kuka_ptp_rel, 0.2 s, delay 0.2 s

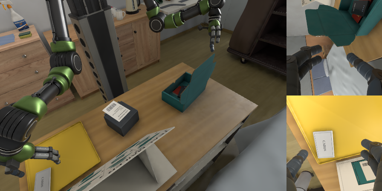R joints 43 25 79 -36 -88 -116, 447 -652 914, 0 1 -100, 37 93 1, 104, tips 0 -61 145, 12 59 147, -12 60 147. L joints 23 17 101 28 -108 -73, 608 255 1034, 48 -79 -38, -14 36 -92, 48, tips 0 33 146, 12 -32 147, -12 -32 146. Torso joints 669. Base. Camera 867 -492 1430, -52 46 -72, 71 70 -8

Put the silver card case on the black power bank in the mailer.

R: PTP_REL {A1 0.09, A2 -0.03, A3 -0.09, A4 0.00, A5 0.15, A6 0.01}
R: GRIP(103.9)
L: GRIP(48.2)
